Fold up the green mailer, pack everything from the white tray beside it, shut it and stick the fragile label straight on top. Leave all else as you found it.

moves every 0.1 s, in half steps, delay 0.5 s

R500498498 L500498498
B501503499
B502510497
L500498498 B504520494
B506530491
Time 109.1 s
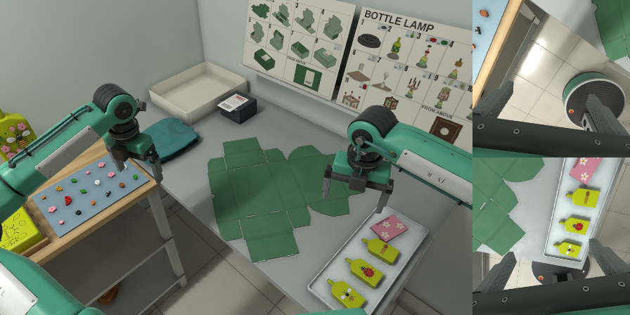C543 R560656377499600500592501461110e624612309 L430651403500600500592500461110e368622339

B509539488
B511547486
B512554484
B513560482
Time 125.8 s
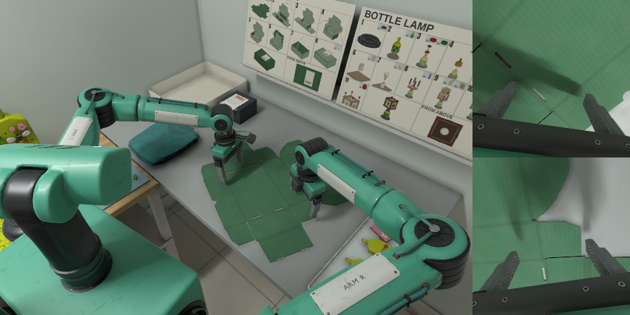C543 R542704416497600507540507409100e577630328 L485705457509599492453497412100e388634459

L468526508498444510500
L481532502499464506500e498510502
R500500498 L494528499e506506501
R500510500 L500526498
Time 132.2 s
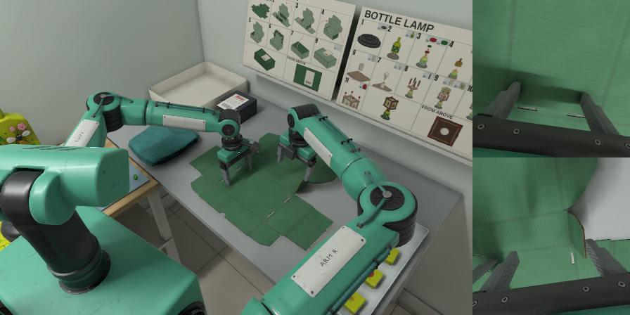C543 R536692443492599508569511429100e565630349 L492710455509599490429500430090e396638459

R500542498
R505534495500500498500
R505528495
hold
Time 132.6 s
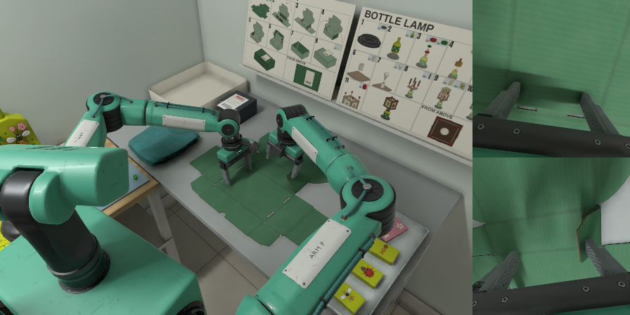C543 R528700451490599510569514429100e559633356 L492710455510599490429500430090e396638459

R500504498
R502458498500500500500e498474500
R504406493501500496500e502446488
R509386467503500495500e519432467
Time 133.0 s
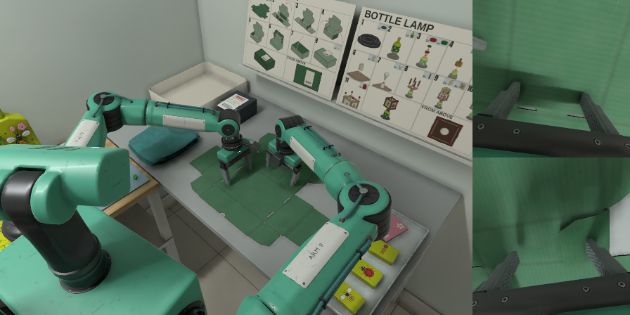C543 R528708451491599509569513429100e559639358 L492710455510599490429500430090e395638459

R516410432501500494500
R525450399499502494500
R531482380499502494500
R533500368499500494500e563484393
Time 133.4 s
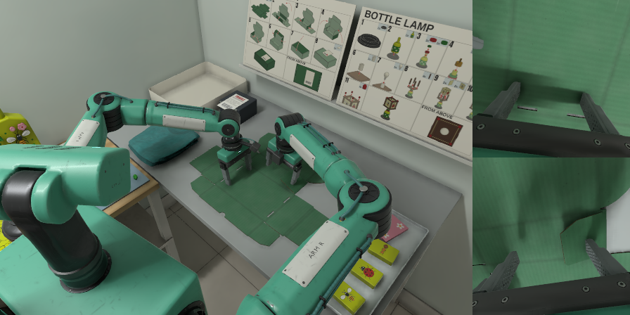C543 R529702451492599509569512429100e558637358 L492710455509599490429500430090e395638459

R535508368497500493500e555488391
R537532379497500493500e547504400
R540558394497500493500e541522409
R535564421499500496500e528526434
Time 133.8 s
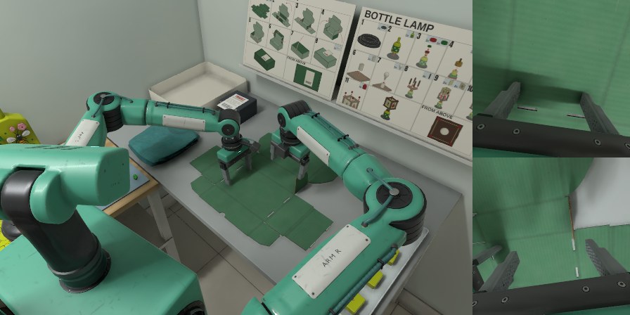C543 R532686435497599511569509428100e566625346 L492710455510599490429500430090e395638459

R525554448498502498500
R513530476498500498500
R504510493
hold
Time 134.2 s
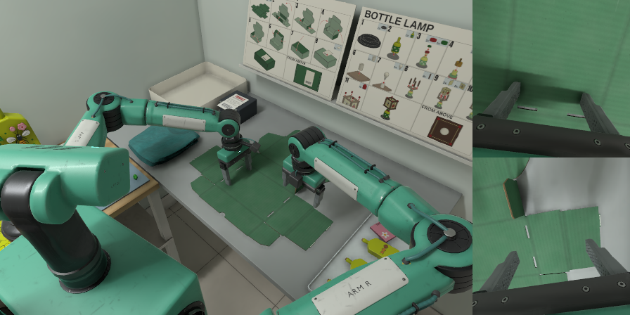C543 R540690409503599511570506428100e578623324 L492710455509599490429500430090e395638459

R500500500
hold
R500500500
R500520500
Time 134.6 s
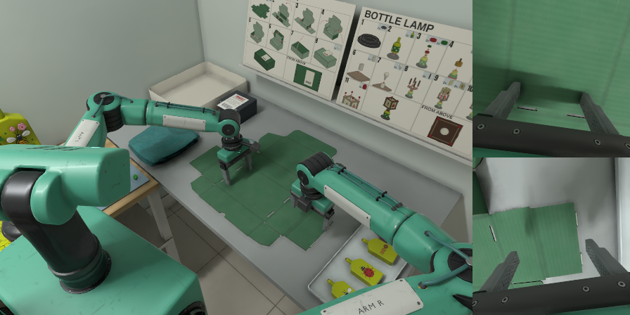C543 R544699400505599511570504428100e582627313 L492710455509599490429500430090e395638459

R500556502
R500570502
R500550502
R497522504
R492510509
R490504510
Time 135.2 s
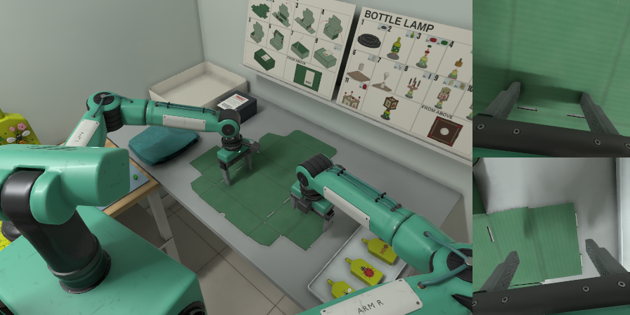C543 R544702400505599510570504428100e582628313 L492710455509599490429500430090e395638459

R490492510
R492474511e498486500
R489454512e496476501
R482442519e492472511
